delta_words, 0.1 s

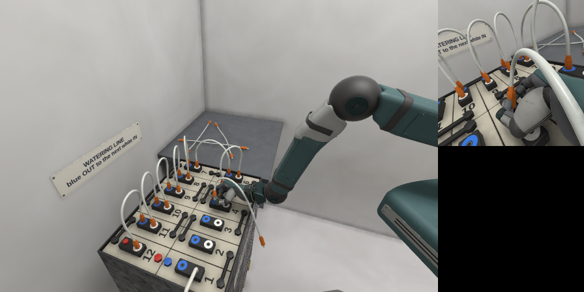R -29 591 540, -81 51 -27, -31 1 95, 0, tips 27 40 102, 18 59 108, 6 46 62. Base. Camera 1479, 0 54 84, 100 1 0

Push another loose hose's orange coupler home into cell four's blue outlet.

R right 1 up 7 near 2 tipaway 0t495518489i505476483m500500500 B500500500
